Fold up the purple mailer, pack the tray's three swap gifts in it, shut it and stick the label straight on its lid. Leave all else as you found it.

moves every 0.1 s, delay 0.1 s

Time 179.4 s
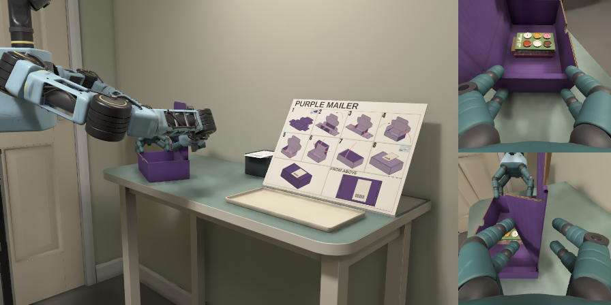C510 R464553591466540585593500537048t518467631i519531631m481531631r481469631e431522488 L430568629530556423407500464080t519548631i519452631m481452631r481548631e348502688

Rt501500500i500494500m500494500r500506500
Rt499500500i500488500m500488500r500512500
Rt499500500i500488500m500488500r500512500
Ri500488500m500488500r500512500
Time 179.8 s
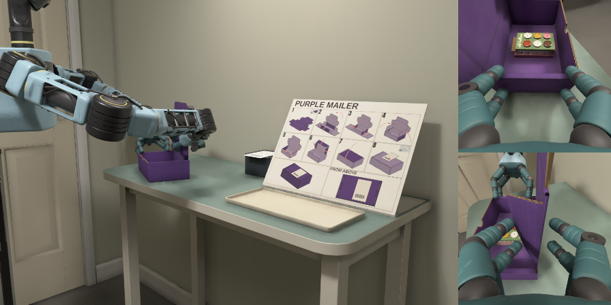C510 R464553591466540585593500537042t519467631i519525631m481524631r481476631e431522488 L430568629530556423407500464080t518548631i519452631m481452631r481548631e348502688

Rt500507499i500495498m500495498r500506498
Lt499499500
R501500501t500510499i500495498m500495498r500507497
Ri500494498 Li500501500
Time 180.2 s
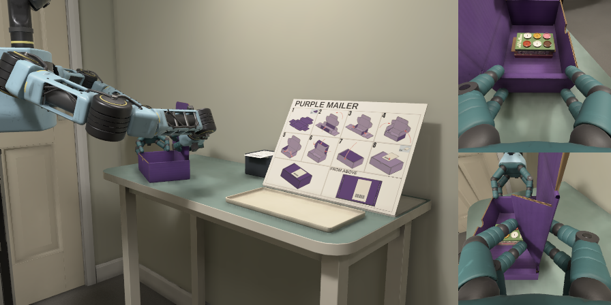C510 R464553591467541585593500537030t518472631i519518630m481517629r481482630e431522488 L430568629530556423407500463080t519548631i519452631m481452631r481548631e348502688

Ri500493498
Rt500505499i500491497m500494498r500507498 Lt498499500
Rt500505499i500490497m500493498r500509498
R499500501t500506498i500490497m500491497r500510497
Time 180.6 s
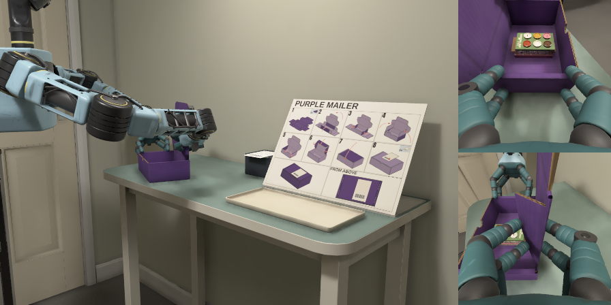C510 R464553591467541585593500537021t518477630i519514629m481513629r481485629e431522488 L430568629530556423407500464080t519548631i519452631m481452631r481548631e348502688

Rt500506499i500490497m500490497r500511497
Rt500507499i500491497m500491497r500511496
Rt500506499i500492497m500491497r500512496
R499499500t500505498i500492496m500491496r500512495
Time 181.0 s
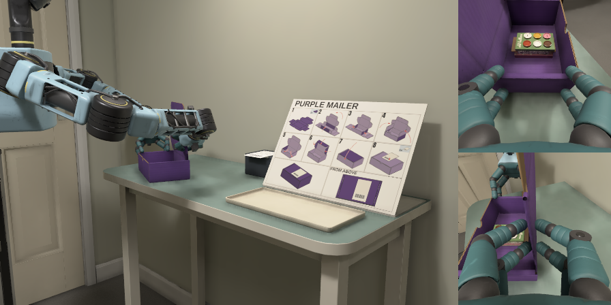C510 R464553592467541585593500536006t518484629i519507627m481508628r481490629e431522488 L430568629530556423407500463080t519548631i519452631m481452631r481548631e348502688

Rt500504498i500492496m500490495r500512494 Lt498498500
Ri500491496m500489495r500513494
Rt500505499i500490495m500487494r500514493
R500500500m500488494
Rt500504499i500491496m500489495r500513494
Rt500503499i500493497m500490496r500512495
Rt500502499i500494497m500491496r500511495
Rt500501499i500495497m500492496r500510495
Ri500495498m500493497r500509496
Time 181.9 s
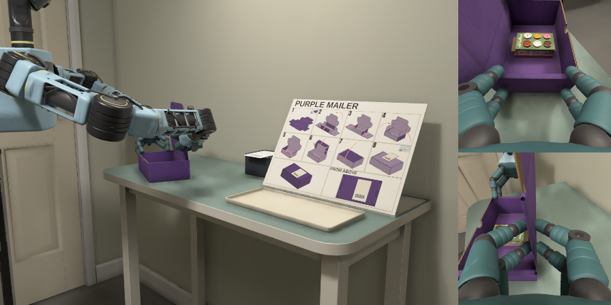C510 R464553592467541585593500536005t518485629i519506628m481507628r481490629e431522488 L430568629530556423407500463080t518548631i519452631m481452631r481548631e348502688

R500500501t500501500i500496498
Ri500495498r500510496
Rt500502499i500494497m500492496r500511495 Lt499499501
Rt500504498i500492496m500490495r500513494
Rt500505498i500491495m500489494r500515493
Rt500502500i500495498m500493497r500510496
Rm500492497r500511495
R500500500t500501500i500497499m500496499r500505498
R500500499t500500499i500499500m500499500r500501500
R501500496t500498500i500502500m500502500r500498500
R501500491t500497500i500503500m500503500r500497500
R503500484t500499500i500501499m500501499r500499499
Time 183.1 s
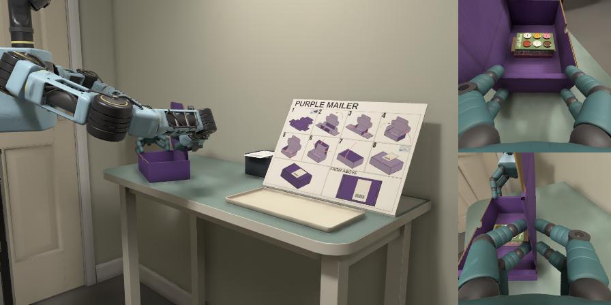C510 R464553592467541585593500537007t518484628i519507628m481509629r481489630e431522489 L430568630530556423407500464080t519548631i519452631m481452631r481548631e348502688

R506500476t500498499i500501499m500501499r500498499 Li500501501
R510500468t500492501i500512501m500511501r500490501
R514500460t500489502i500517502m500515502r500488502 Lt498499500
R508503461498500499500t500484502i500522502m500520502r500484502 L499504500
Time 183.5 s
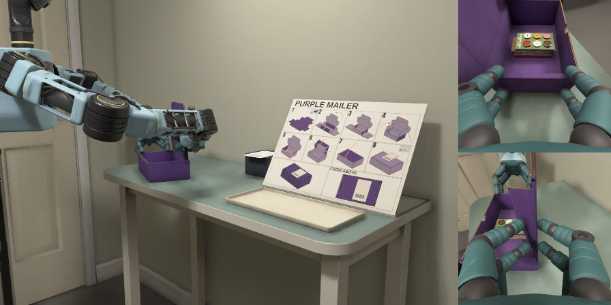C510 R466553585467541585593500536016t518480629i519512628m481513629r481485629e430522485 L430568630530556423407500464080t519548631i519452631m481452631r481548631e348502688

R495509470495500498500t500479501i500525501m500525501r500477501e492493478 L499501500
R478515481492500497500t500486501i500519501e490492475 L499497500
R465521487489500496500r500486500e488492473 L498493500
R460524491488500496500e489492476 L497489504t500488500i500511500m500512500r500487500
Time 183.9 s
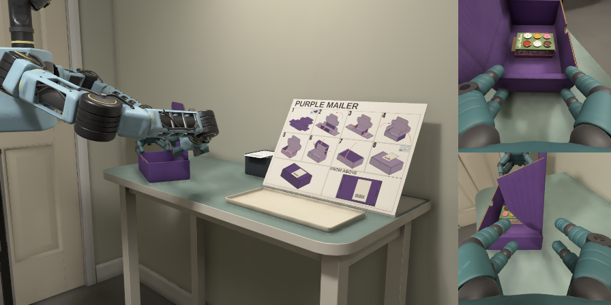C510 R466556575468545584593499536063t518459631i519537631m481537631r481464631e427520478 L430567630530557423407500463080t518548631i519452632m481452631r481548631e347502688

R462525495489499496500m500502500 L495483511t501488500
R470523498492499497500 L497480522498500499500t501489500m500512500r500488500
R482520500r500499500 L503479532495500498500i500510499m500510500r500495500
R491517501 L512480540491500496500t500495500i500504499m500505500r500495500
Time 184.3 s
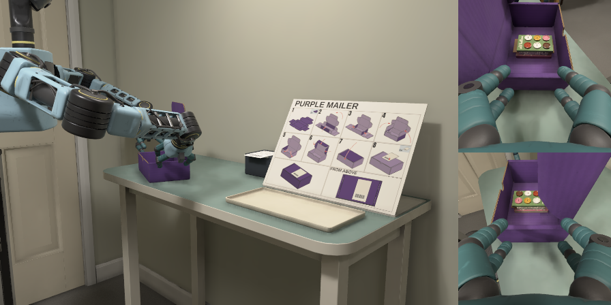C510 R453565573470556577593500536069t518457631i519543631m481543631r481458631e424519471 L430562634530556423407500463058t518536631i519462632m481463631r481536631e344501689

R497514501499500500500 L519481544488500495500t500496500i500505500m500504500r500496500e509510498
R498511500 L525483543488500495500t500495499i500508499m500508499r500492499e518516496
L530486538490500496500t500485496i500524494m500524493r500476494e525521493
R499509500t499500500 L536489530493500497500t500499500i500501500m500501500r500499500e532522490
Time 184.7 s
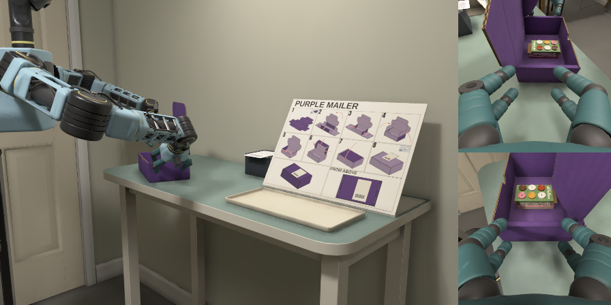C510 R452567573470557577593500536070t519457631i519543631m481543631r481457631e424520471 L434557646532547418407500464047t518532631i519468631m481469631r481532631e346503688

L539494521m500495501e538521488
Rt499499500 L538496514e537520486
L534497509m500493501e535517486
Rt498499500i500500501 L526498506e527513488
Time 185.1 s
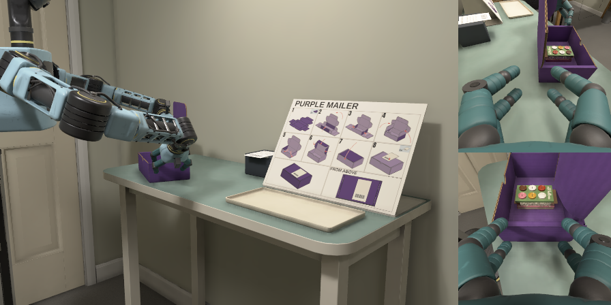C510 R452567573470556577593499537070t520457631i519543631m481543631r481457631e424520471 L447553655533541415407500464043t518530631i519471631m481471631r481529631e359510684

L516500503500499500500
L508500501
hold
hold
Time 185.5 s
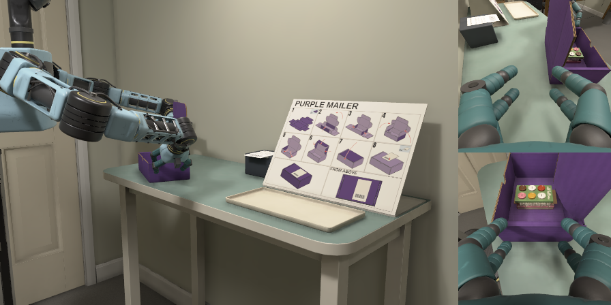C510 R453567573470556578593499536070t519457631i519543631m481543631r481457631e424520471 L452553656533541415407500464044t518530631i519470631m481469631r481530631e363512682

Rt497500500
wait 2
Rt497500501
L501501500
Ri500501501
hold
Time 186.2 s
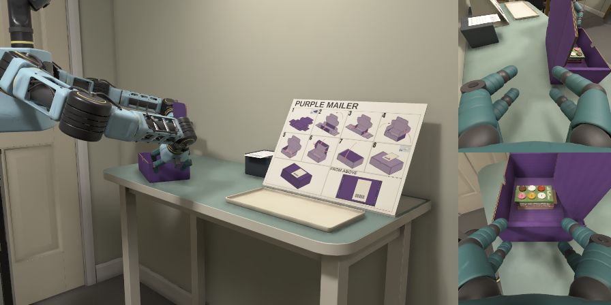C510 R452567573470556578593500536070t519457631i519543631m481543631r481457631e424520471 L452553656533541415407500464044t518530631i519470631m481469631r481530631e363512682

L501500499
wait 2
L503500490
L506500482e501506498
L506500479e500508498
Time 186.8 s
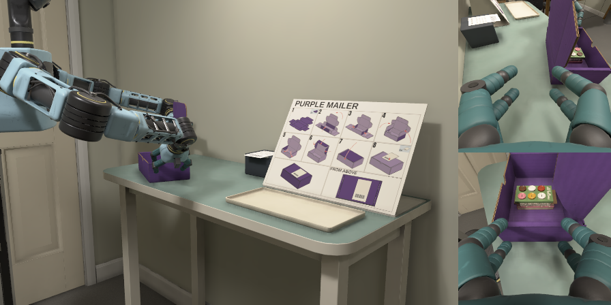C510 R452567573470556578593500536070t519457631i519543631m481543631r481457631e424520471 L453553655533541415407500464044t518530631i519470631m481469631r481530631e363512682

L504500482e498509498
L497500486e491508501
Rt497500500 L489500490e484508504
L483500490
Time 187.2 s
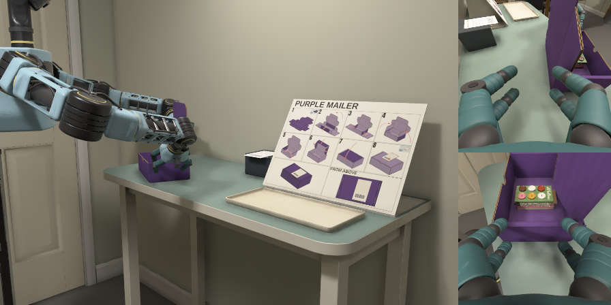C510 R452567573470556578593500536070t519457631i519543631m481543631r481457631e424520471 L454553649533541415407500464044t518530631i519470631m481469631r481530631e363515681

L480500489499500500500t501501500
Ri500502500 L480500484
Rt497500500 L481500480
L484499476t500502500
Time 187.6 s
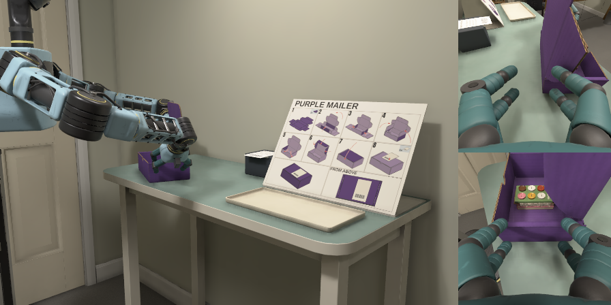C510 R452567573470556578593500536070t519457631i519543631m481543631r481457631e424520471 L448554646534541415407500463044t519530631i519470631m481469631r481530631e356516684

L488500473t500503500
L494500471
L499500470t500505501
L504500471
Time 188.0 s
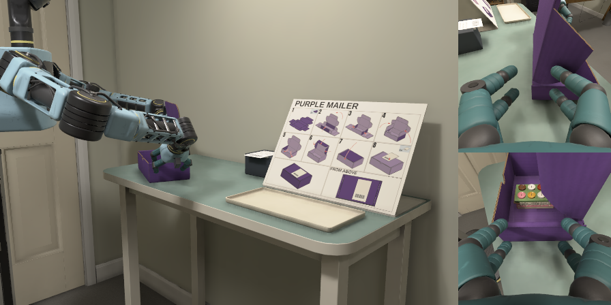C510 R453567573470556577593500536070t518457631i519543631m481543631r481457631e424520471 L444553639533541415407500463043t519529630i519470631m481469631r481530631e351516685

L508500473t500505501
Ri500502501 L512500476
L515500479
L516500482
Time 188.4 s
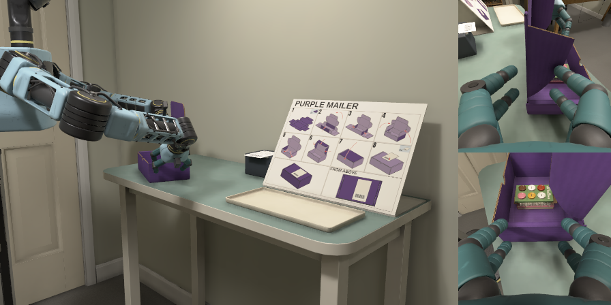C510 R452567573470556577593500536070t518457631i519543631m481543631r481457631e424520471 L446553629533540415407500464048t519534631i519470631m481469631r481530631e354517684

Rt498500500 L516500486t500499500
L512500491
L508500495t500498500
Lt500497500
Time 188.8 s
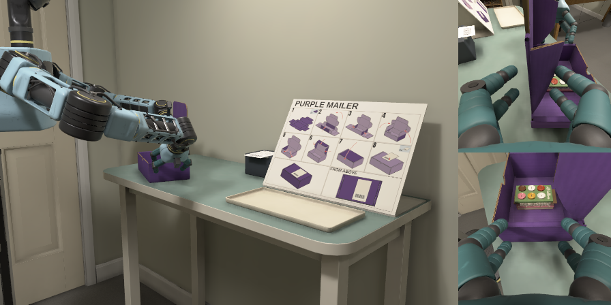C510 R452567573470556578593500536070t518457631i519543631m481543631r481457631e424520471 L450553625533540415407500464048t519534631i519470631m481469631r481530631e358518682

Lt500500499i500506500m500506500r500494500
Li500512500m500512500r500488500
Rt498499501 Lt500501500i500512500m500512500
Ri500502500 Li500511500m500512500r500489500
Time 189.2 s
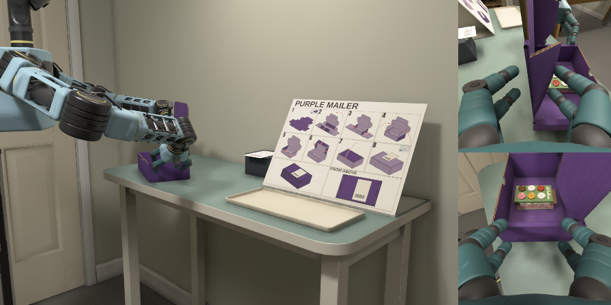C510 R452567573470556578593500536070t518457631i519543631m481543631r481457631e424520471 L451553625533540415407500464041t519534631i519476631m481476631r481525631e359518682

Lt500494500i500505498m500505498r500494498
hold
Lt500490499i500504498m500504498r500492497
Li500504499m500504499
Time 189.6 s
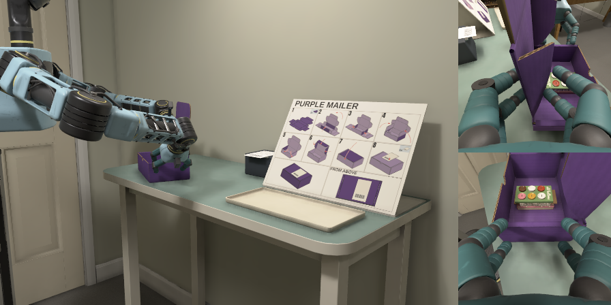C510 R452567573470556577593500536070t518457631i519543631m481543631r481457631e424520471 L451553625533541415407500464030t519530631i519483630m481483630r481521631e359518682

Li500505499m500504499r500492498
Lt500495499i500506499m500505499r500491498
Rt498499500 Lt500495499i500508498m500506499r500490498
Ri500503500 L500500499t500494499i500509498m500507498r500489497
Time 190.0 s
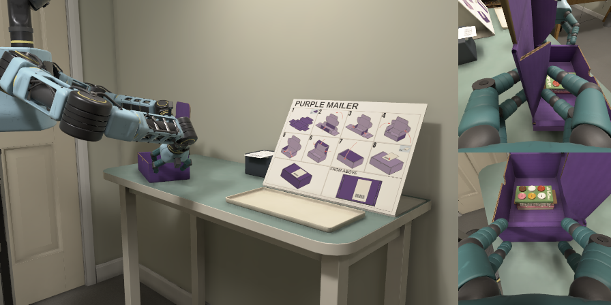C510 R452567573470556577593500536070t518457631i519543631m481543631r481457631e424520471 L451553625533541415407500464019t519522630i519486629m481487629r481516630e359518682

Lt500494499i500510497m500508498r500488497
L500500499t500494499i500510497m500509497r500487496
Lt500494498i500510496m500510496r500487495
L501500499t500494498i500510496m500511496r500486494
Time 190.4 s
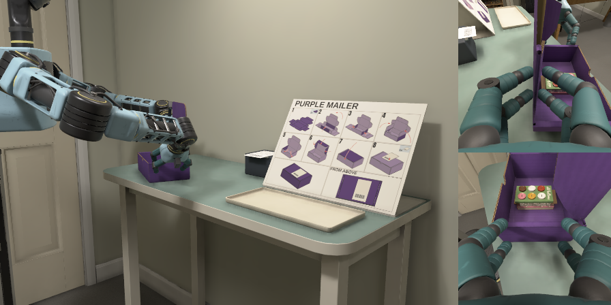C510 R452567573470556577593500536070t519457631i519543631m481543631r481457631e424520471 L451553625533541415407500464006t519515629i519493628m481492628r481511630e359518682

Lt500494498i500511495m500511495r500485493
L501500499i500512494m500512494r500483492
Lt500493498i500513494m500513494r500482492
Li500514493m500514493r500481491
Lt500492497m500515492r500480490
Lt500494498i500513494m500513494r500483492
Lt500495499i500511495m500511495r500485493
Lt500496499i500509496m500510496r500486494
Lt500497499i500508496m500508496r500487494
Lt500498499i500504498m500504498r500493497
L500500500t500500499i500501500m500500499r500499500
Rt498498500 L498500503t500502500i500498500m500498500r500502500
L496500507t500504500i500496500m500496500r500504500
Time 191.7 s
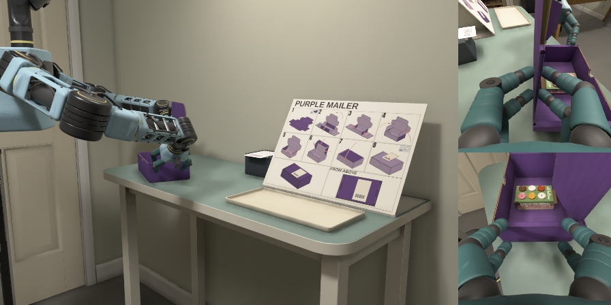C510 R452567573470556577593500536070t519457631i519543631m481543631r481457631e424520471 L451553625533541415407500464005t519515629i519493629m481492628r481511630e359518682

L492500514t500502500i500499499m500499500r500501499
L489500521t500502500i500498500m500498500r500502500
L486497529t500510501i500485501m500486501r500512500e485491508
L485491534t500513501i500480501m500481501r500513501
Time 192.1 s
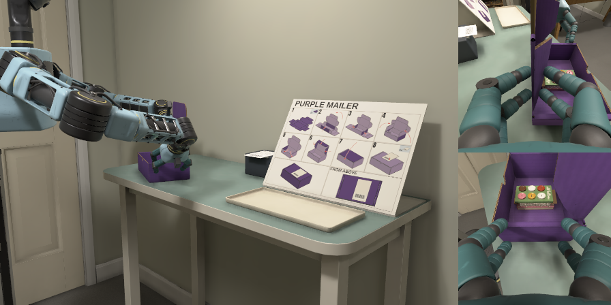C510 R452567573470556577593500536070t519457631i519543631m481543631r481457631e424520471 L449553628533541415407500463013t519519629i519489629m481489629r481514630e356518683

L487480534503499499500t500514502i500482501m500483502
Rt498498501 L491468527509497497500t500504501i500492501m500492501r500506501
L496459517514494496500t500498501m500498501
L500454507518492494500
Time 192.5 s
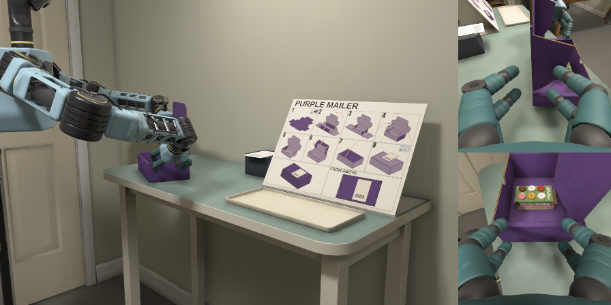C510 R452567573470556577593500536070t519457631i519543631m481543631r481457631e424520471 L445548638535543417407502462045t519533631i519471631m481472631r481526631e351513686

L503452501520491494500t500497500i500501500r500501500
L505452497521491493500r500501500
L505452495521491493500
Rt498498500 L505452495521491493500
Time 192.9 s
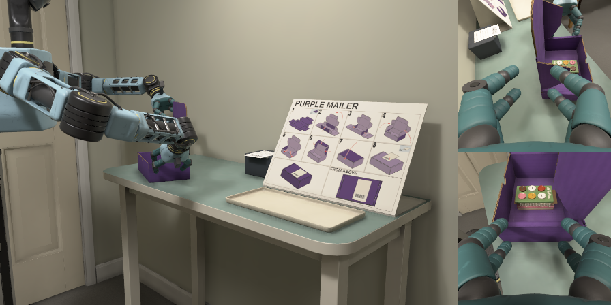C510 R452567573469556577593500537070t519457632i519543631m481543631r481457631e424520471 L445534640545556431412516456040t519528631i519472631m481472631r481527631e345505688

L505453494521491493500
L506455494521491493500
L507460491521491493500e512481498
Rt498498500 L508466489521491493500
